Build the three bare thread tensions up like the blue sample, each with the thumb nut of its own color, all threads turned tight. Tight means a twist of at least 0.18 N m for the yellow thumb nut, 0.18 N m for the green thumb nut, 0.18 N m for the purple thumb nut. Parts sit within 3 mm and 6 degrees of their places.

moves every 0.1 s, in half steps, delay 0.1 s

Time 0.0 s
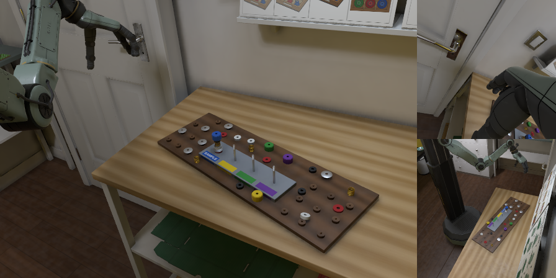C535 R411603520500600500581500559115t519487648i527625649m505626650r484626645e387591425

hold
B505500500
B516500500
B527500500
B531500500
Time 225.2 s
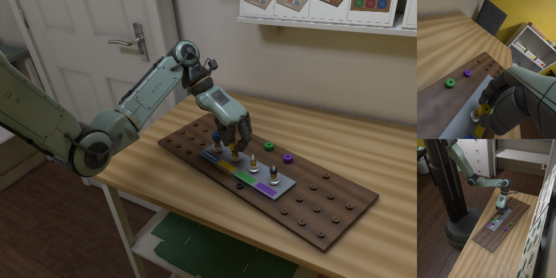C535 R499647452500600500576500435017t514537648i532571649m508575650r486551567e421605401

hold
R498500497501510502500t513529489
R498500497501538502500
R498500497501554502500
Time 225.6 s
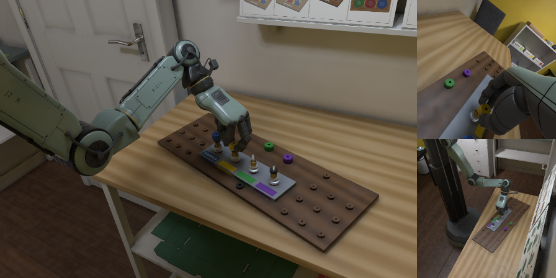C535 R499647452500600500574499433017t515537648i532571649m508575650r486551567e422605402

R499500498500536500500t514529489
hold
hold
Rt514526491m499483492
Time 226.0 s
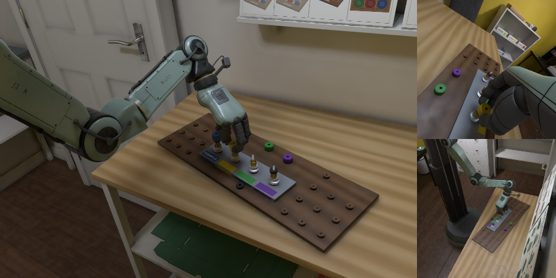C535 R499647452501600500556499417016t515538648i532571649m508575650r486551567e426601407

Rt507512497i498496499m499492497
Rt499500500i499500500m500500501
Rt500499500i500501500m500501500
hold
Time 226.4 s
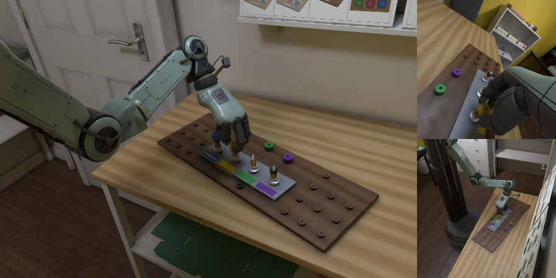C535 R499647452501600500555499417019t513536648i532572649m508576651r486551567e426601407

R499500498501502502500t501500499i500501499m500501499
Rt501499500i500501500m500502500
Rt502495500i500506500m500505500r500499502
Rt505492501i500510501m500507500r500498506
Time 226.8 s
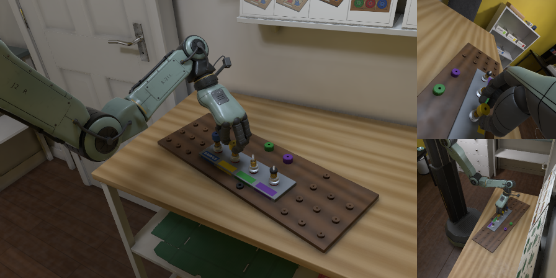C535 R499647451500600500554500416022t514534648i533574649m508577650r486551567e426601407

Rt505494501i498509501r500497508
Rt503498500i498504500r500498508
Rr500499506
hold
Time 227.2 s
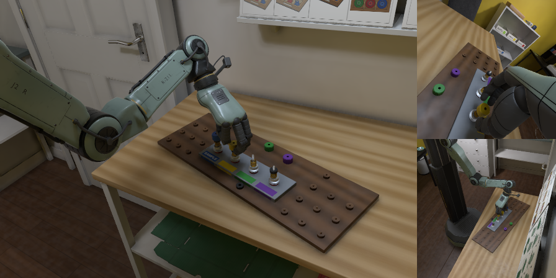C535 R499647451500600500554500416037t519528649i531584650m508584650r486548576e426601407

hold
hold
R500492500r500500501
R500482500500498500500
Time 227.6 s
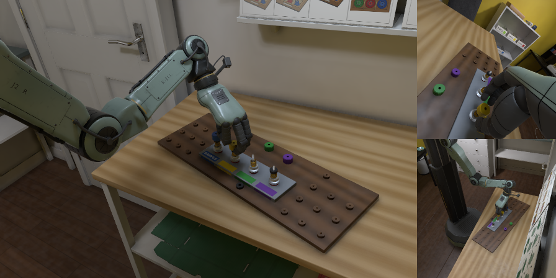C535 R499646451500600500554500416036t519528648i531584649m508584650r486548579e426601407

R500466500500488500500
R500456500500478500500
R499462498500480500500
R499476498500484500500
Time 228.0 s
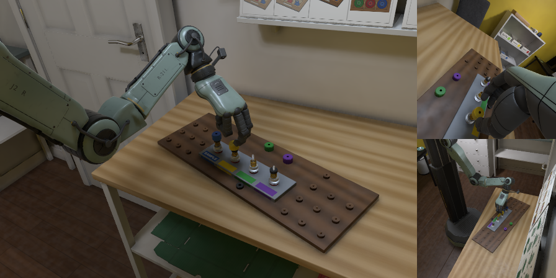C535 R499639451500600500563500422036t519528648i531584649m508584650r486548580e426602406

R500488500
hold
R501500502
hold
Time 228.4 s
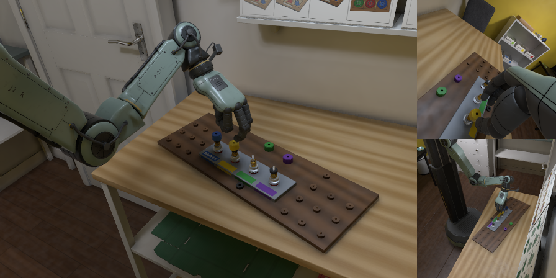C535 R499636451500600500567500426036t519528648i531584649m508584650r486548580e425602405

Rt501500501
Rt500496502i499506502m499495497
Rt500484502i496520503m498480483
Rt500471501i494528502m499472464
Rt501468498i494531497m500478454
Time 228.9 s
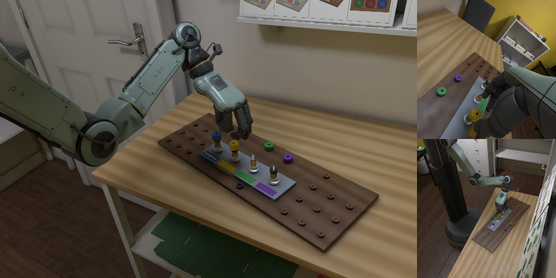C535 R499636451500600500567500426047t519518650i528598653m506569638r486548580e425602406

Rt501476497i493521495m502489464
Rt500487497m501499481
Rm501500490
Ri499501500m500500495
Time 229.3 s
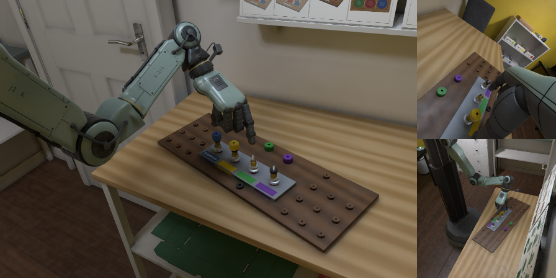C535 R499636451500600500567500426081t520488648i520625648m508553593r486548580e425602406

Rt500503501i499496501
R499502498t500509501i499488502
R501502497t500512501i500486501
R501506494t500512500i500488500
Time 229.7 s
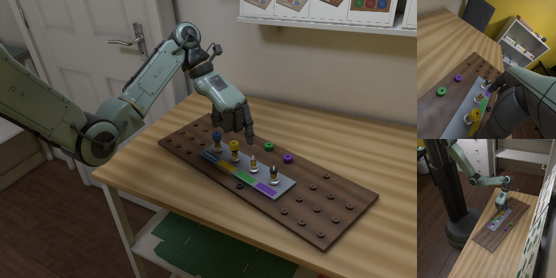C535 R499637451500600500567500426071t519494649i519616650m508553590r486548580e425602405

R501508490t500510500i500490500
R500512486500498500500t500510500i500490498
R501516483t500509497i500490492
R500520478t500510491i501490487
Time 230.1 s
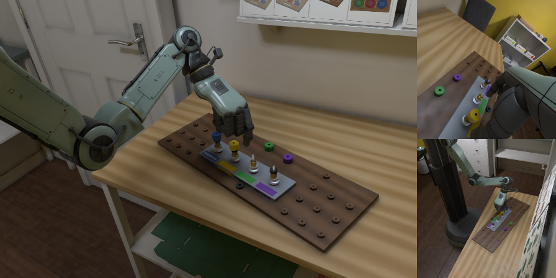C535 R499639449500600500568500426049t520508648i519601648m508553590r486548580e424603404

R501522476500498500500t501511484i502491484
R500528471i502492489
R501530468500498500500t502506490i502492495
R501532466t501507495i501491499
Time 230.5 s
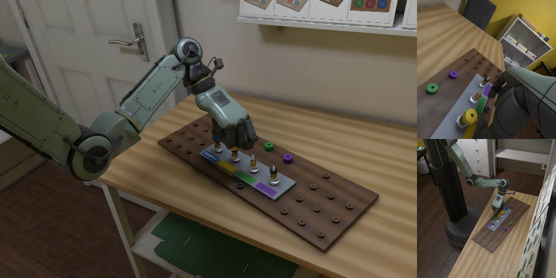C535 R499644443500600500568500427030t521521633i522588631m508553590r486548580e422606399

R502534463500498500500t501509497i501495500
R502534463t500509499i500496500
R501532466500498500500t500498500i500497499m500500499r500500499
R501530468t500496500i500499500m500499500r500501500
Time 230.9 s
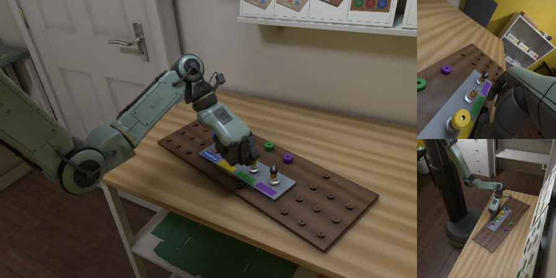C535 R500652435500600500569500428016t522531629i523580631m508553590r486548580e419609393

R500526471499498498500t501500500m500500501
R499522477t501504499m500500501
R501520480500498500500t500505500
R501516483t500504499i501496499m500500499r500500499
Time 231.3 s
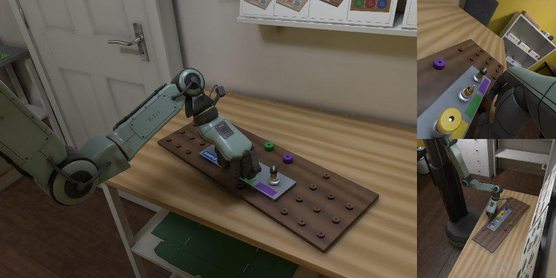C535 R500657429500600500570500429016t523530629i523580631m508552590r486549580e416611388

R501512487t500499500i500499500r500499500
R499508491t500499500
R498506494t500501500i500502500
R501502497t500502500i500501500m500500501
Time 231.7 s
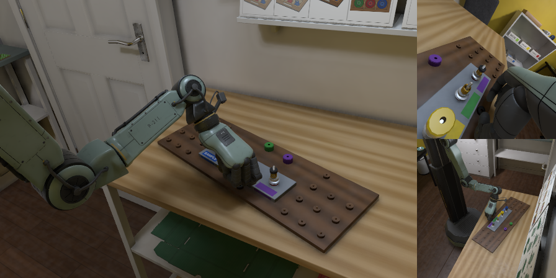C535 R500660427500600500571500429015t522531629i523579630m508552589r486548580e415612386

hold
hold
R500510500
R500520500500498500500
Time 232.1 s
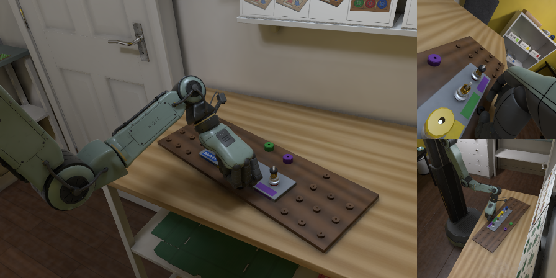C535 R500660427500600500571500429014t522533629i523579630m508552590r486548580e414612385

R500524500
R500524500
R500520500
R500514500
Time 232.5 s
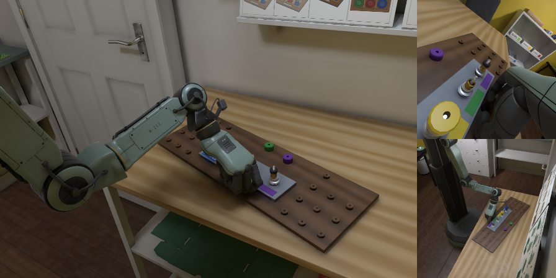C535 R500665427500600500571500430014t522533629i523579630m508552590r486548580e414612385

R500506500
R500506500
hold
Rt500503500i500498501
Rt500505500i500496501
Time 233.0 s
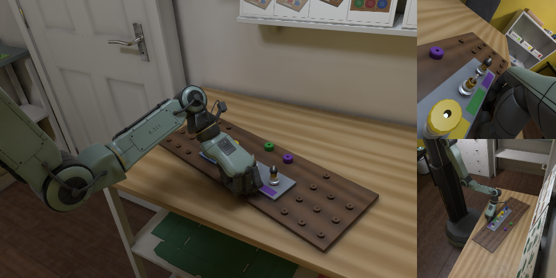C535 R500666426500600500571500430013t522533628i523579629m508552590r486548580e414612385

hold
Ri500496501
Ri501496501
Rt500501500i501496501
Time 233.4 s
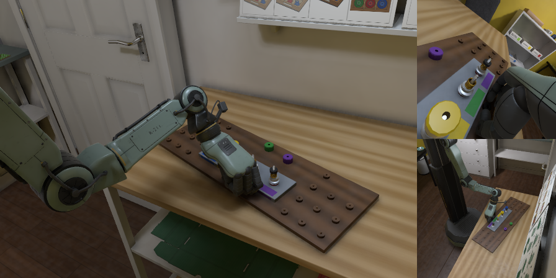C535 R501666426500600500571500430008t522538629i523577630m508552590r486548580e414612385

Rt500502500i501496500
Rt500502500i500496500
Rt500498500i499500500
Rt500500499i500498500m500500498r500501499
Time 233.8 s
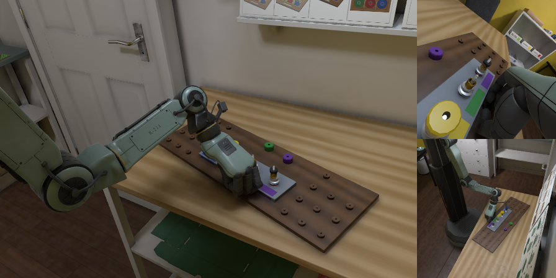C535 R501666426500600500571500430005t522539629i524574630m508552590r486548580e414612385

Rt500502498i500497499m500499496r500500496
Rt500502499
Rt500502500m500500496r500500496
Rm500500496r500500497
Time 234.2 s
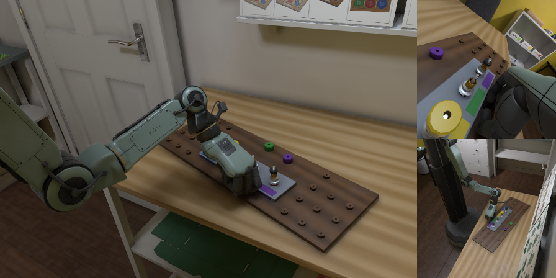C535 R501666426500600500571500430004t522539628i524573629m508551587r486548577e414612385

Rm500500496r500500497
Rm500500496r500501497
Rm500500497r500501497
R498502501m500501497
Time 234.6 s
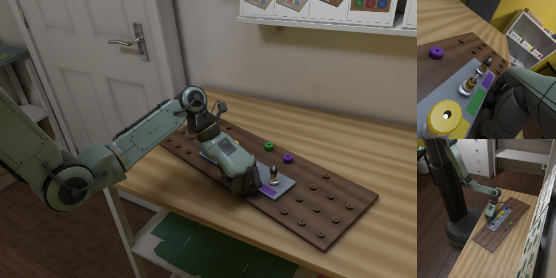C535 R501666426500600500571500430004t522539628i524573629m508552581r486549572e414612385

R498500501r500501498
R498496501i500497500m500501498
R498492501t500502499m500501499r500501499
R500484500t500503499
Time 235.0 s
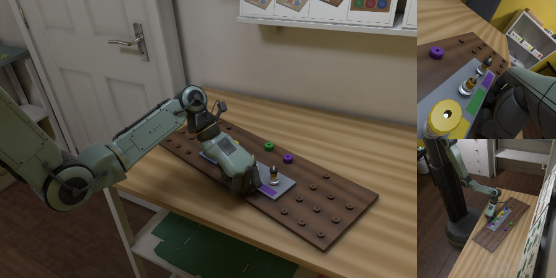C535 R500666427500600500571500430005t522539628i524573630m508553578r486550570e414612385

R501472502i501497499
R506460506500494500500
R514450514500488500500
R522444522500482500500
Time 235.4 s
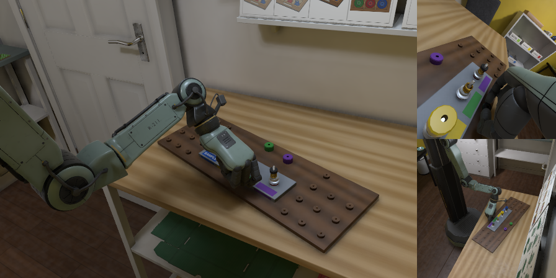C535 R501660427500600500573500431005t522539628i524572630m508553578r486551569e414612385

R530442531500476500500
R534448533500472500500
R531458532500474500500
R525468527500478500500
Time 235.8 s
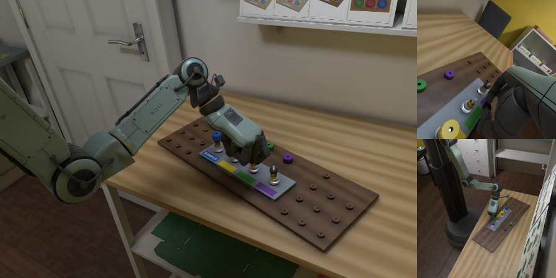C535 R507648433500600500583500445005t522539628i525572630m508553578r486551569e418610389

R517480518500484500500
R511492509
R505502504
R500506500
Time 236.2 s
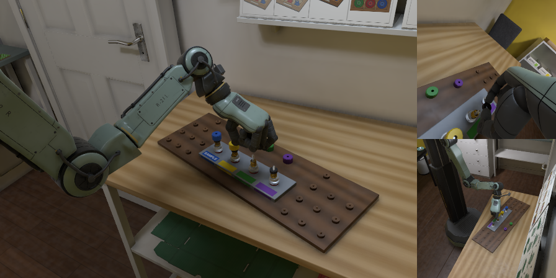C535 R511643438500600500589500455005t522539628i525572630m508553578r486551569e421609391

hold
hold
hold
R498508501
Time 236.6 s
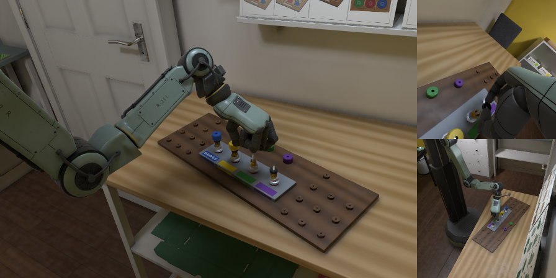C535 R511644437500600500589500455005t522539628i525572630m508553578r486551569e421609391

R498518501502498499500
R498522501t502504499i500497499
R498520501500500500500
R500516500
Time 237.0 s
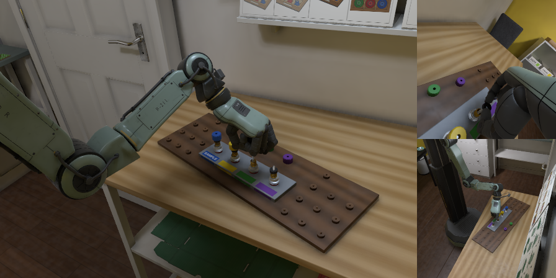C535 R511648438500600500590500456004t522539628i524572630m508553578r486551569e420609390

R500514500
R500514500
R500516500
R500518500
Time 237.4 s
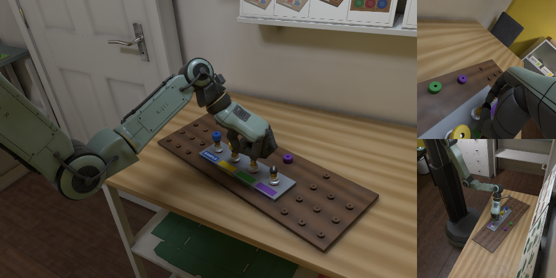C535 R511651438500600500589500455004t523540629i524572630m508553578r486551569e420609390

R500516500t500502499
R500510500t500501500i500499500
Rt500499500i500501500
hold
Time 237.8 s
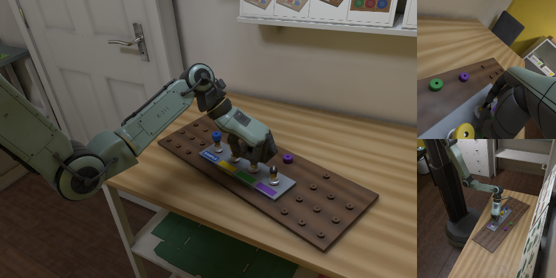C535 R511654438500600500589500455005t523539629i524573630m508553578r486551569e419610389

Rt500499500i500501500
Rt500499500i500501500
Rt500496501i499503500
Rt500494500i499505500m500499503r500499503
Rt500496500m500499507r500499506
Rm500499508r500499507
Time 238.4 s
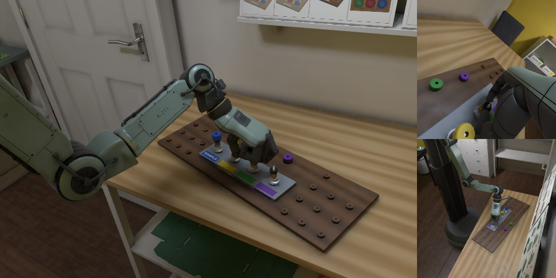C535 R511654438500600500589500455013t523533629i523578631m508553580r486550571e419610389

Ri500501500m500500507r500499506
Rm500500505r500499504
hold
Rr500500501
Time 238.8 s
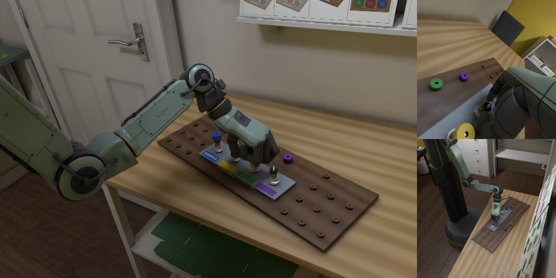C535 R511654438500600500589500455014t523533629i523579631m508552588r486548578e419610389

hold
R500498500
R500492500
R500482500
R500464500
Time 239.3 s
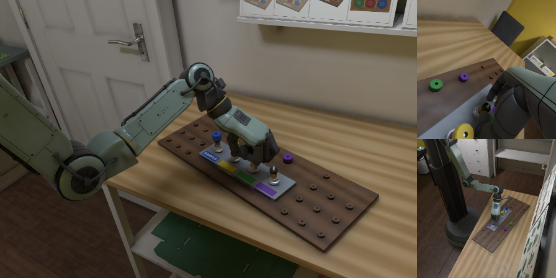C535 R511652438500600500590500455014t523533629i523580631m508552589r486548579e420609389

R500448500
R500442500
R500444500
R500458500
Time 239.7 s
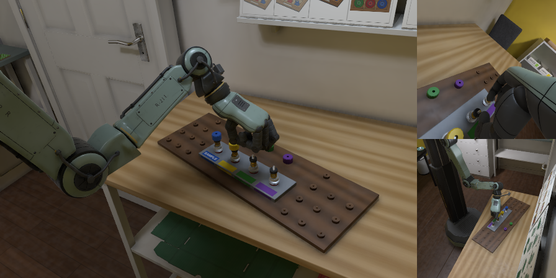C535 R511642438500600500590500455014t523533629i523580631m508552589r486548579e421609391

R500474500
R500488500
hold
hold
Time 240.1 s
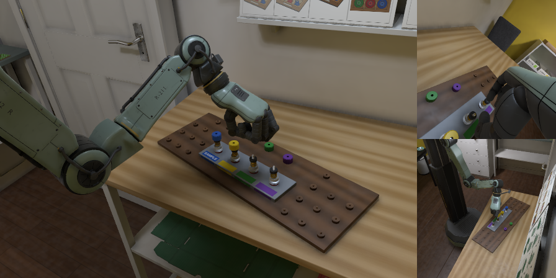C535 R511637438500600500590500455014t523533629i523580631m508552589r486548579e422608392

hold
Rt500499501i500502502m500500501
Rt500492510i500511512m499502514
Rt500477518i501527519m498514538
Rt499466517i505537514m499549554
Rt498468508i507527505m501562542
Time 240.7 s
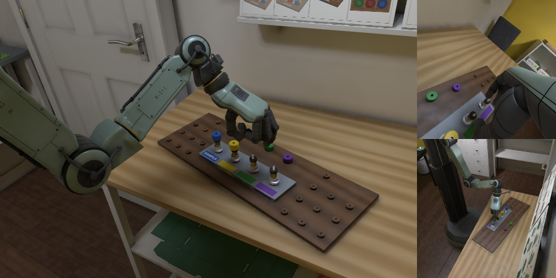C535 R511637438500600500589500455061t523509647i524609650m506569632r486548579e422608392

Rt498479500i506512500m502549517
Rt498491499i503505500m502526502
Rt499495499i501504499m501514500
hold
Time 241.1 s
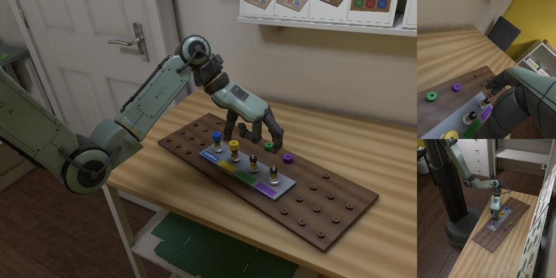C535 R511637438500600500589500455114t520489648i530624650m508620650r486548579e422608392

Rt500506501i500497500m500495500
R502500503500498500500t500510501i500495500m500488500
R504500507500494500500t500511501i501493500m500489500
R506500513500490500500t499510500i501495498m500491500
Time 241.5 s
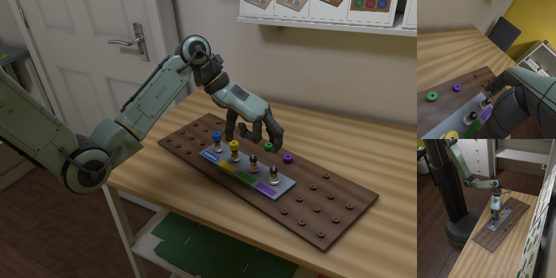C535 R511637438500600500590500456100t520496649i530615652m508616650r486548579e422608392

R509500521500488500500t499509500m500491500
R512500526500484500500t500510500i500496499m500490500
R515502531500478500500t500510500i500493500m500489500
R519508536500474500500t500510500i500491500m500489500
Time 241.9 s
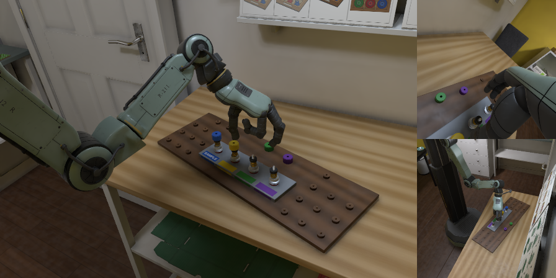C535 R513637443500600500594500467079t519508649i531609650m508604650r486548579e424607393

R521512543502470499500t500509500i500490500m500489500
R524516547502466499500t500509500i500490500m500490500
R524522547502466499500t500509500i500489500m500490500
R523530545502468499500t500509500i500489500m500495500
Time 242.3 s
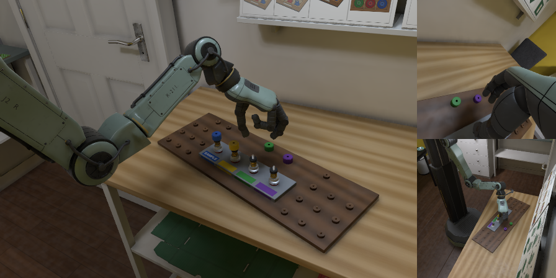C535 R519641454500600500600500493051t519521649i531594650m508588650r486548579e427605396

R521534543502470499500t500503500i500489500m500496500
R520536537502474499500t500503500i500495500
R515538531502478499500i500499500
R513536523502482499500t500506499i500498499m500497499r500500498
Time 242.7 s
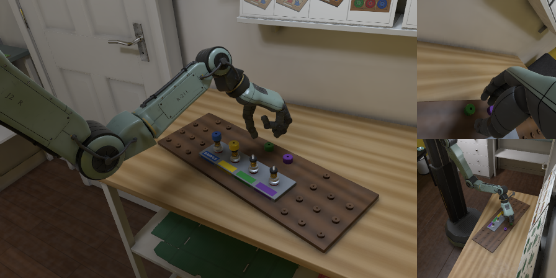C535 R522647462500600500599500511039t519526649i531585650m508584650r486548579e429604397

R508530516502488499500t500502500i500498500m500499500r500500501
R505524511502492499500i500499500r500500501
R502518506t500499500
R501510502500498500500
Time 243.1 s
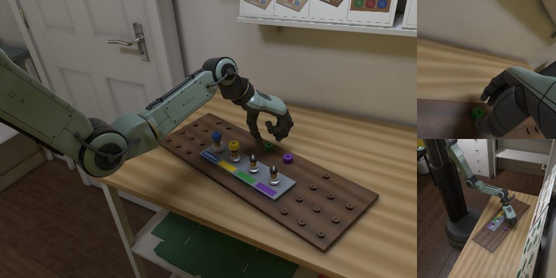C535 R524654465500600500598500520036t519529649i531584650m508583650r486548580e431603398

R501506502
hold
hold
R501508497
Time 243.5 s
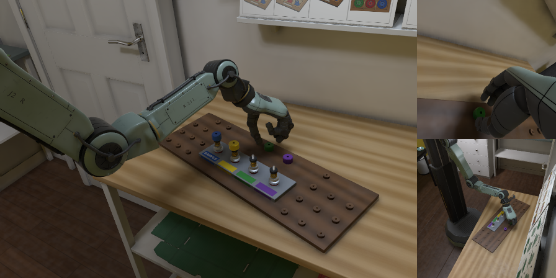C535 R524655465500600500598500520036t519528649i531584650m508583650r486548580e431603398

R501516497500502500500
R501522497
R500522500
R500518500
